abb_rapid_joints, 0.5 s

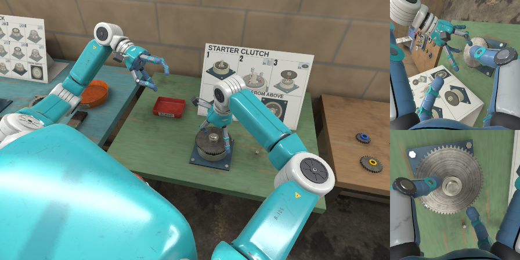R joints 84 25 -62 83 81 -83 99, 500 17 139, 13 26 -96, 89 -46 0, 52, tips 0 -33 123, 96 0 109, 0 32 123, -96 0 109. L joints 43 49 -1 107 -68 85 -137, 437 199 298, 7 -90 -43, -97 4 -23, 52, tips 0 33 123, 92 0 112, 0 -32 123, -92 0 112. Torso joints 436. Base. Camera -3 -297 756, 54 43 -73, 62 -78 0
T_ROB_R: MoveAbsJ [84.1,25.2,-61.9,82.8,81.4,-82.8,99.5], vmax, fine, tool0;
T_ROB_R: g_MoveTo 51.6;
T_ROB_R: Set_thumb [0.0,-32.5,123.0];
T_ROB_R: Set_index [96.0,0.0,108.6];
T_ROB_R: Set_middle [0.0,32.4,123.3];
T_ROB_R: Set_ring [-96.0,0.0,108.6];
T_ROB_L: MoveAbsJ [43.5,49.4,-1.1,106.6,-67.5,84.8,-136.6], vmax, fine, tool0;
T_ROB_L: g_MoveTo 51.7;
T_ROB_L: Set_thumb [0.0,33.0,123.0];
T_ROB_L: Set_index [92.4,0.0,111.9];
T_ROB_L: Set_middle [0.0,-32.1,122.9];
T_ROB_L: Set_ring [-92.4,0.0,111.8];
Set_torso [436.5];
Set_base [0.0,0.0,0.0];

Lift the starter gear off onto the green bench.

T_ROB_R: MoveAbsJ [80.3,23.4,-64.2,81.1,77.8,-79.1,98.4], vmax, fine, tool0;
T_ROB_R: g_MoveTo 52.1;
T_ROB_R: Set_index [96.4,0.0,109.1];
T_ROB_R: Set_middle [0.0,32.8,123.3];
T_ROB_R: Set_ring [-96.4,0.0,109.1];
T_ROB_L: g_MoveTo 51.6;
T_ROB_L: Set_thumb [0.0,32.9,123.7];
T_ROB_L: Set_index [96.6,0.0,107.9];
T_ROB_L: Set_middle [0.0,-32.5,122.7];
T_ROB_L: Set_ring [-96.7,0.0,107.9];
